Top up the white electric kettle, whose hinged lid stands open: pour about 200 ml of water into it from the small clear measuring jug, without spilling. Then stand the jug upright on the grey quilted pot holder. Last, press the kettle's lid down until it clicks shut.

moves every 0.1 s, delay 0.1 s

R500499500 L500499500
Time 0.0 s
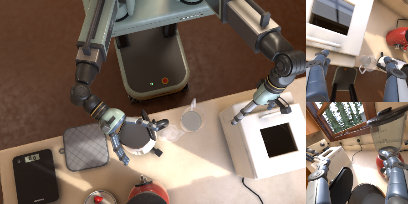C578 R489719264576520438435533431126t500425646i512574647m488574647e446712326 L582721289489593464413474458126t500575645i512426647m488426647e581676332

R506496500500501501500 L501498502499501499500
R515491501501503502500 L502496504497502498500
R530484502502506504500 L504494508493505496500
R543478503504510505500 L505493511489507494500
R551475504505513507500 L506492513486510491500
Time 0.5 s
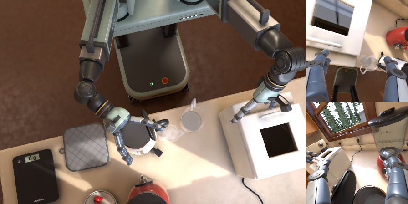C578 R494717264573522436432532434126t500425646i512574647m488574647e450710327 L583720290491591460411474461126t500575645i512426647m488426647e580676334

R553474505505514508500 L506491513484511490500
R550476506505515508500 L506491513483512489500
R547479507505515508500 L506491512482512489500
R544484509505515508500 L506492512482512488500
R542489511505514508500 L506492511481512488500
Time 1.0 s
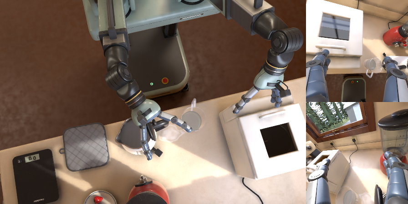C578 R511710265559533427419529448126t500425646i512574647m488574647e471698333 L585717294494583445405479478126t500575645i512426647m488426647e579679348

R540497515505515508500 L506492512481512488500
R537506520505515508500 L507492512481512489500
R534516525506517509500 L507492512483512490500
R531525529506518510500 L507492512484511490500
R527534533507519511500 L506492510487509492500
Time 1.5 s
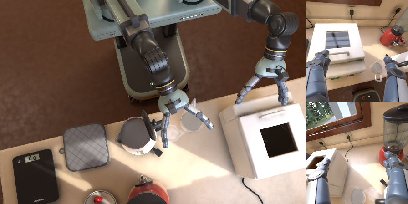C578 R526709271540544420408522467126t500425646i512574647m488574647e492693340 L588714298495568427400491498126t500575645i512426647m488426647e580685362

R524540536508521512500 L505493509489507493500
R522546539508521512500 L504494507493505496500
R521551540508522512500
R519556541507520511500
R517560540506517510500
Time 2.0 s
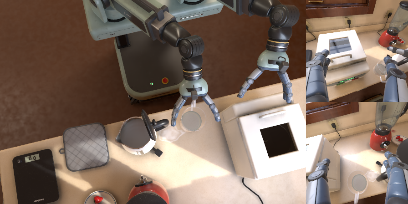C578 R535726284511557418401510494126t500425646i512574647m488574647e513699351 L589712302493558419400500508126t500575645i512426647m488426647e582688369

R514560536504513508500
R511559530
R508552521
R505542511
R502529505501500500500
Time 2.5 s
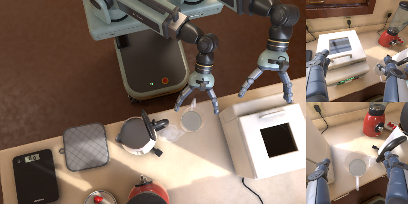C578 R541750298491561421401500511126t500425646i512574647m488574647e526715361 L590711302493557418400500508126t500575645i512426647m488426647e582688370

R501516501
hold
hold
hold
hold
hold
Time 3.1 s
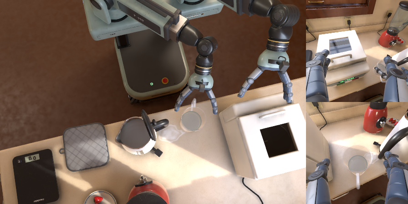C578 R541756299491561422401500511126t500425646i512574647m488574647e527721361 L590711302493557418400500508126t500575645i512426647m488426647e582688370

hold
R499498499 L499499499
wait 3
R499501499
R499508496500501500500
R499517491
R499528485500503500500
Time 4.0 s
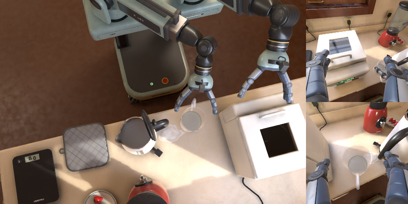C578 R541756298491561422401500511126t500425646i512574647m488574647e526721361 L589711302493557418400500508126t500575645i512426647m488426647e582688370

R498536482
R498537481
R497534483
R498526487500501500500
R498519491
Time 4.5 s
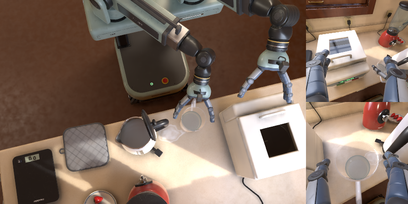C578 R540768292489561422401500514126t500425646i512574647m488574647e528730356 L589711302493557418400500508126t500575645i512426647m488426647e582688370

R499511495
hold
hold
R499500499
hold
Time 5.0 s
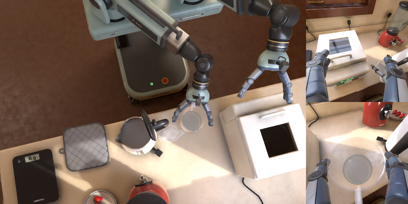C578 R540773290488561422401500515126t500425646i512574647m488574647e528734354 L589711302493557418400500508126t500575645i512426647m488426647e582688370

hold
Rt500512500i500488500m500488500
hold
Rt500510499i500490499m500490499
Rt500507499i500490499m500490499
Rt500506500i500489500m500489500
Rt500506500i500488500m500488500
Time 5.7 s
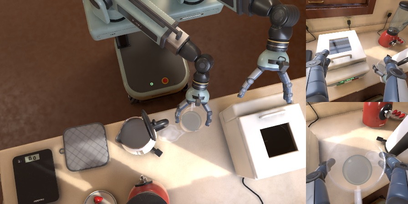C578 R540773290488561422401500515103t500439645i512559647m488559647e528734353 L589711302493557418400500508126t500575645i512426647m488426647e582688370

Rt500506500i500488500m500488500
Rt500507500i500490500m500501500
Rt500503501i500497500m500496500
Rt500517501i500488500m500485500
Rt500530499i500477498m500474498
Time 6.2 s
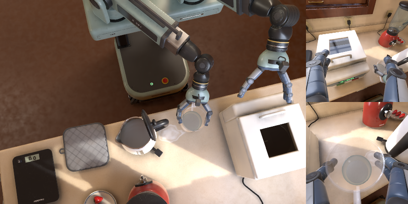C578 R540773290488561422401500515089t500443645i512548647m488552646e528734353 L589711302493557418400500508126t500575645i512426647m488426647e582688370

Rt500535497i500473497m500471497
Rt500537496i500470496m500468496
hold
hold
R500490499t500535496
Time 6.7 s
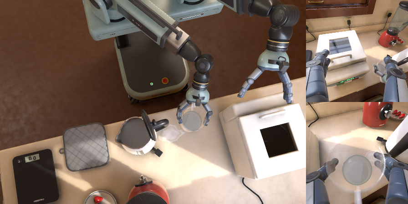C578 R540773290488561422401499515086t500446645i512548647m488551646e528734353 L590711301493557418400500508126t500575645i512426647m488426647e582688370

R500478496
R501461489
R502448482500499499500
R503438474500497499500
R502433468500493500500
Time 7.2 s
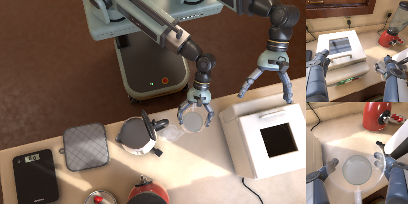C578 R540767288488562422401500515086t500446645i512548647m488551646e528728351 L589711301493557418400500508126t500575645i512426647m488426647e582688370

R500432464500487500500
R497434463500482500500
R494439465500478500500
R492444468499475500500
R490449473499474500500
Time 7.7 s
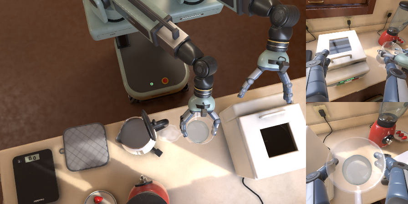C578 R541741274501562422400500498086t500446645i512548647m488551646e523708340 L590711301493557418400500508126t500575645i512426647m488426647e582688370

R489452476499474499500
R487455479499474499500
R485457481499473500500
R483459484499473500500
R482461486499473501500
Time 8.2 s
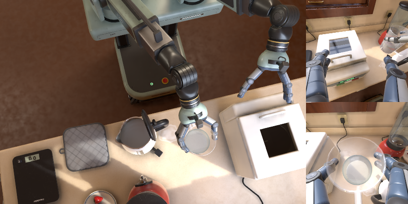C578 R537723265528562427406500465086t500446645i512548647m488551646e508694330 L589711301493557418400500508126t500575645i512426647m488426647e582688370

R480462488499473502500
R479463489498474503500
R477465491498474504500
R476466492498474504500
R475467494497474505500
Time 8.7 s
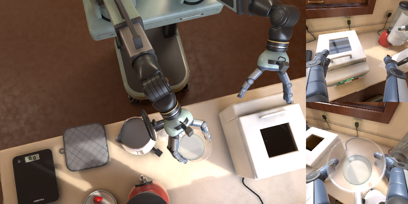C578 R531710260550563440424497435086t500446645i512548647m488551646e492682318 L589711301493557418400500508126t500575645i512426647m488426647e582688370

R474468494496474506500
R472470495495475507500
R470472496495475507500
R467475497494475507500
R465478497493475507500
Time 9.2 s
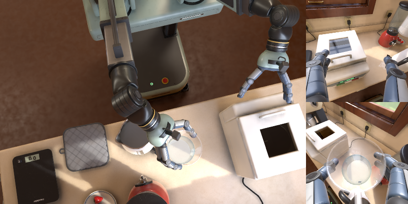C578 R522700258562564455448490415086t500446645i512548647m488551646e479671307 L589711301493557418400500508126t500575645i512426647m488426647e582688370

R463482498492476507500
R461487498490477508500
R459494498489477508500
R457503497488478507500
R457513496487479507500
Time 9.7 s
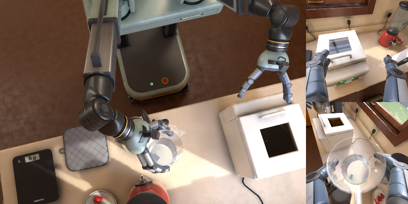C578 R507693257568567470482475405086t500446645i512548647m488551646e465664298 L589711301493557418400500508126t500575645i512426647m488426647e582688370

R458522495485480507500
R460532495483481507500
R462541495482483507500
R463550495480487507500
R465556496479492507500
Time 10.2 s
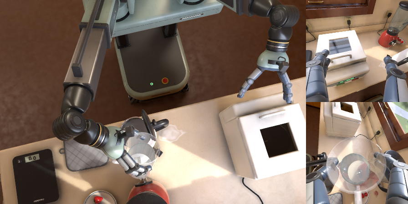C578 R491702256569568475510456411086t500446645i512548647m488551646e451671294 L589711301493557418400500508126t500575645i512426647m488426647e582688370

R470556497480495506500
R476551499482498505500
R483540502486499504500
R489530504490500503500
R494518504
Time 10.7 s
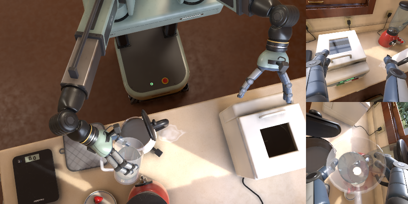C578 R480723254567565464521437425086t500446645i512548647m488551646e443691300 L589711301493557418400500508126t500575645i512426647m488426647e582688370

hold
hold
R500499501499500501500
R500498501
hold
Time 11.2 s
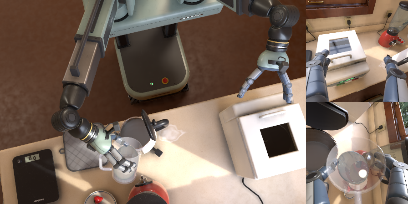C578 R479728255566564461522434428086t500446645i512548647m488551646e442695303 L589711301493557418400500508126t500575645i512426647m488426647e582688370

R500498501498500500500 Lt500495500i500505500m500505500
R501499503494500501500
R501501506489500503500 Lt500495500i500505500m500505500
R501501507485500504500 Lt500496500i500504500m500504500
R501501507482500504500 Lt500496500i500505500m500505500
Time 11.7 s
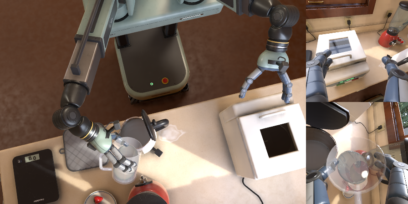C578 R479728255565563458522431431086t500446645i512548647m488551646e443696305 L589711301493557418400500508121t500570646i512431647m488431647e582688370

R501500506482500504500 Li500504500m500504500
R501500506482500504500 Lt500497500i500504500m500504500
R501499505484501504500 Li500504500m500504500
R501499504487501503500 Lt500497500i500504500m500504500
R501498503491500502500 Lt500497500i500504500m500504500
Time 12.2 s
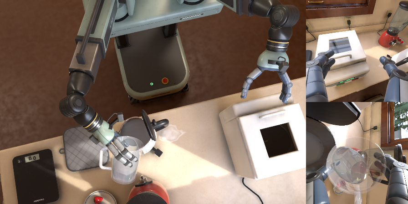C578 R479728257562555444526419448086t500446645i512548647m488551646e445701315 L589711301493557418400500508109t500564646i512438647m488438647e582688370

R501498503493500502500 Lt500497500i500504500m500504500
R500497502494500502500 Lt500497500i500504500m500504500
R500498502495500502500 Lt500497500i500504500m500504500
R500498502495500501500 Lt500497500i500504500m500504500
R500498502495500501500 Lt500497500i500504500m500504500
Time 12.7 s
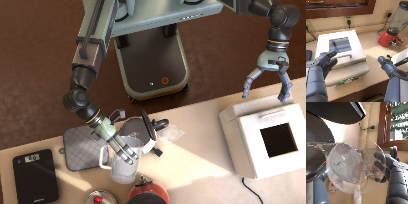C578 R479728258560551439528415457086t500446645i512548647m488551646e446703319 L589711301493557418400500508098t500560646i512444647m488444647e582688370

R500498502495500501500 Lt500496500i500504500m500504500
R500498502495500501500 Lt500496500i500504500m500504500
R501498502495500501500 Lt500496500i500505500m500505500
R501498502495500501500 Lt500496500i500505500m500505500
R501498503495500501500 Lt500496500i500505500m500505500
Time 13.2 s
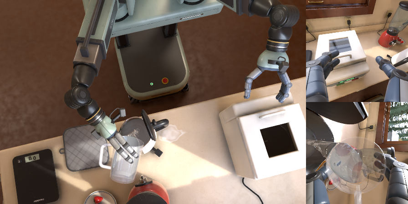C578 R479728258560548436529412462086t500446645i512548647m488551646e446705321 L589711301493557418400500508087t500554646i512450647m488450647e582688370

R500498503495500502500 Lt500496500i500505500m500505500
R500498503494500502500 Lt500496500i500505500m500505500
R500498502495500502500t500536496i500469496m500467496 Lt500496500i500505500m500505500
R501498502495500501500 Lt500496500i500505500m500505500
R500498502495500501500 Lt500496500i500505500m500505500
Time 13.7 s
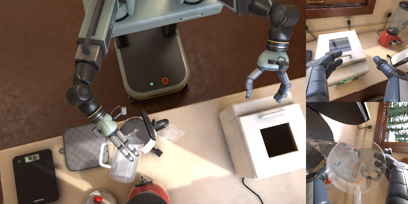C578 R480728259559545433531411467086t500446645i512548647m488551646e447706324 L589711301493557418400500508073t500548646i512458647m488458647e582688370

R500498502495500501500 Lt500496500i500505500m500505500
R500498502495500501500 Lt500497500i500505500m500505500
R500498502495500501500 Lt500496500i500505500m500505500
R501498502495500501500 Lt500495500i500505500m500505500
R501499503495500501500 Li500505500m500505500
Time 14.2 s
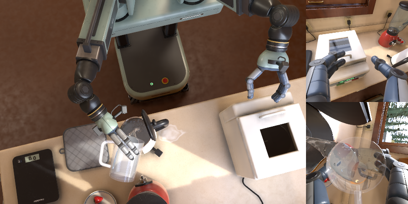C578 R480727260559541430532409473086t500446645i512548647m488551646e447708326 L589711301493557418400500508061t500543646i512465647m488465647e582688370

R501499502496500501500 Lt500495500i500505500m500505500
R500499500501500500500 Lt500495500i500505500m500505500
R499499497507500499500 Lt500495500i500505500m500505500
R498499494515500497500 Lt500495500i500506500m500506500
R497500492520500496500 Lt500494500i500506500m500506500
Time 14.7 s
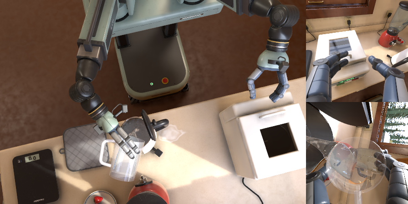C578 R480728260558541430532409474086t500446645i512548647m488551646e448709327 L589711301493557418400500508046t500535646i512472647m488472647e582688370

R498500492524500495500 Lt500494500i500506500m500506500
R498500492525500494500 Lt500494500i500506500m500506500
R498499493524500494500 Lt500494500i500506500m500506500
R498498494521500495500 Lt500494500i500506500m500506500
R499498496514500497500 Lt500494500i500506500m500506500
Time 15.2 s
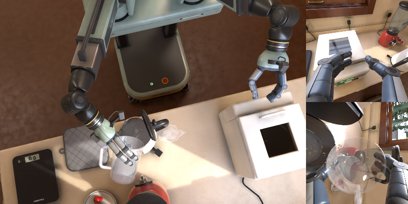C578 R479728257562555444526418449086t500446645i512548647m488551646e445701315 L589711301493557418400500508029t500527646i512481647m488481647e582688370

Lt500494500i500506500m500506500
Lt500494500i500506500m500506500
Lt500494500i500506500m500506500
R500499501500500500500 Lt500494500i500506500m500506500
Lt500494500i500506500m500506500
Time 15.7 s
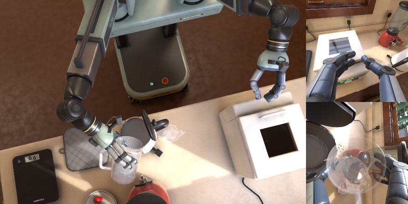C578 R479728256563560451524425439086t500446645i512548647m488551646e444699310 L589711301493557418400500508011t500517646i512489647m488489647e582688370

Lt500494500
Lt500494499
Lt500494499
R501499501 L501499501t500496498i500504498m500504498
Lt500488494i500510495m500510495
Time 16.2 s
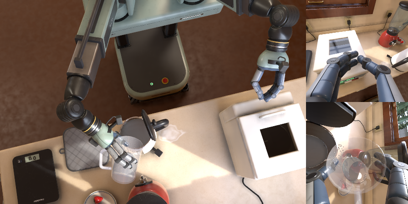C578 R479728257563560451524425439086t500446645i512548647m488551646e444699310 L589711301493557418400500508000t500508645i512495647m488495647e582688370

Lt500479488i500518491m500518491
Lt500477486i500519490m500519490
Lt500485491i500513493m500513493
Lt500492495i500507496m500507496
Lt500498499i500501499m500501499
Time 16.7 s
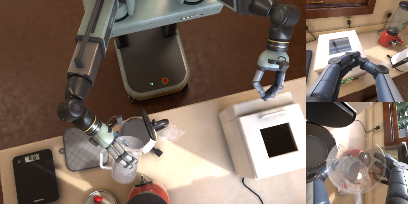C578 R479729257563560451524425439086t500446645i512548647m488551646e444699310 L590711302493557418400500508000t500503643i512500645m488500645e582688370

Lt500503501i500498501m500498501
hold
Li500499500m500499500
hold
hold
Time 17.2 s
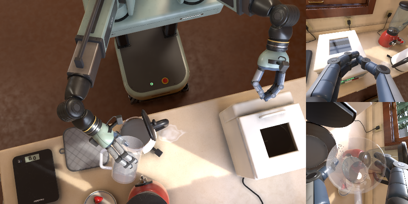C578 R479729257563560451524425439086t500446645i512548647m488551646e444699310 L590711302493557418400500508000t500506644i512498646m488498646e582688370

hold
R498498500501500500500
R491497498504503499500
R483497496508506498500
R474497494512510496500 Li500501500m500501500
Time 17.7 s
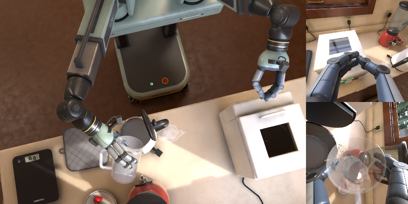C578 R479728257564560452524425438086t500446645i512548647m488551646e444699310 L590711302493557418400500508000t500506644i512497646m488497646e582688370

R467498493515513495500
R465500494517516494500 Lt500499500
R465503495517518493500
R467507498517519493500
R469510500516519492500
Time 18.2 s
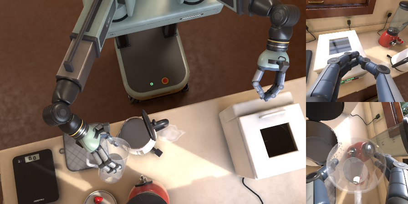C578 R467729254560565454507438422086t500446645i512548647m488551646e436696306 L590711302493557418400500508000t500506644i512498646m488498646e582688370

R471512502515519492500
R472514503514520491500
R473516504513520490500
R475517505512520490500
R476517507512521489500
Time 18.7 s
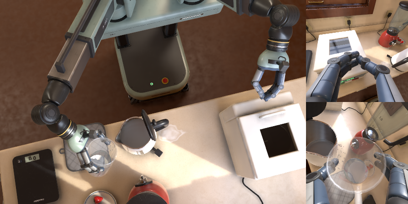C578 R456734255555568452479456413086t500446645i512548647m488551646e429699307 L590711302493557418400500508000t500506644i512497646m488497646e582688370

R477517507511521489500 L500499500
R477518508510521489500
R476519509509521488500
R476519509508522488500
R476520510508522488500
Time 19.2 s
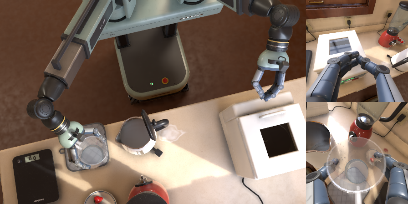C578 R447741257552567447450474417086t500446645i512548647m488551646e423705312 L589711302493557418400500508000t500506644i512497646m488497646e582688370

R476522510507522488500
R476523511506522487500
R475526511505522487500
R475529512504523488500
R475537512502523491500
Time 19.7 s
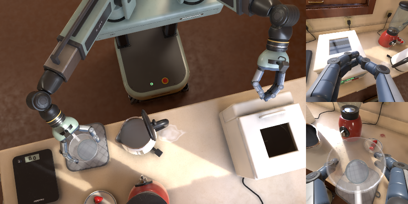C578 R437750261547564439425492434086t500446645i512548647m488551646e419714321 L589711302493557418400500508000t500506644i512497646m488497646e582688370

R477543512501522495500
R483544509500517498500
R489540506
R495531503
R498522501
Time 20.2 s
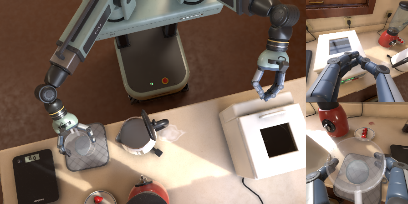C578 R429764264536561430411500455086t500446645i512548647m488551646e419728330 L589711302493557418400500508000t500506644i512497646m488497646e582688370

R500513501
hold
R500502501501500500500
hold
hold
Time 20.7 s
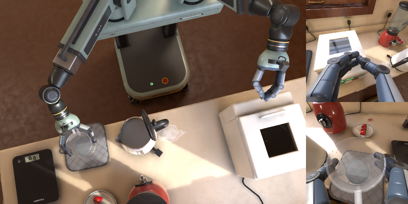C578 R428771264534561428410499457086t500446645i512548647m488551646e419733330 L590711302493557418400500508000t500506644i512497646m488497646e582688370

hold
R500502501t500519500i500484499m500483500 L491500497500501500500
Rt500501500i500500501m500500501 L480501493500503500500
Rt500498500i500502500m500502500 L464503488499506500500
Rt500496500i500504500m500504500 L451505484499510500500
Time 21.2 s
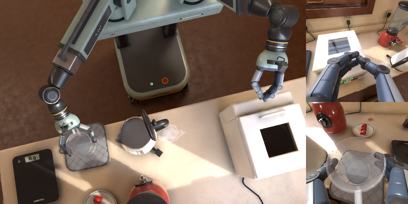C578 R428771264534561429410499457087t500446645i512548647m488552647e419732330 L589711301493557418400500509000t500506644i512497646m488497646e581688369

Rt500492500i500511499m500509499 L441507482499514500500
R499498501t500483500i500522499m500518500 L434509481498517501500
R498490504t500487501i500517500m500514500 L431511483498519501500
R495480509t500493500 L430512484498520501500
R489466518 L429513487498520501500
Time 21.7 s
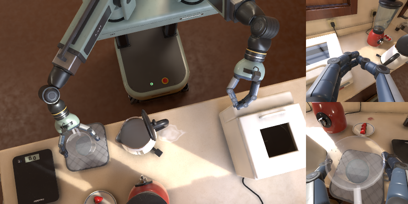C578 R428771265534562429410500457123t500428645i512569647m488569647e419732331 L566714295478556420403500526000t500506644i512497646m488497646e570692364

R482456526t500501500 L429514489498520501500
R475452533 L429514492498520501500
R471453535 L429514494498518501500
R472462532 L428513495499515501500
R477472526 L429513495499512501500
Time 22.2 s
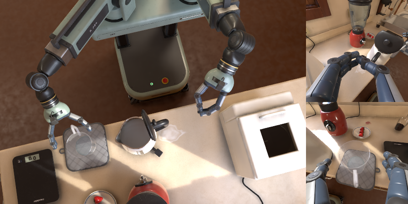C578 R421756274534562429410500457125t500428645i512571647m488571647e414721339 L538720290458554427413500550000t500506644i512497646m488497646e559697357

R485484517 L434513493
R492491509 L442514491
L453514489500502500500
L461511487
L466506485502501499500
